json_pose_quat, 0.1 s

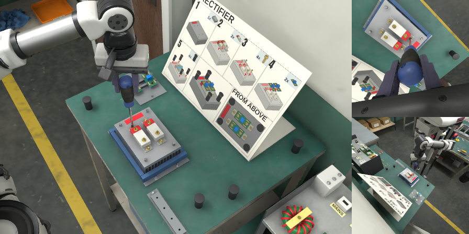R 542 302 237, -1 1 -100, -91 41 2, 33. Base. Camera 429 -288 906, 23 55 -80, 93 -38 0
{"arm": {"position": [0.542, 0.302, 0.237], "rotation": [0.001, 0.545, -0.839, -0.009], "gripper": 0.033}, "base": [0.000, 0.000, 0.000]}

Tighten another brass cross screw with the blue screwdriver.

{"arm": {"position": [0.540, 0.302, 0.236], "rotation": [0.003, 0.296, -0.955, 0.000], "gripper": 0.024}}
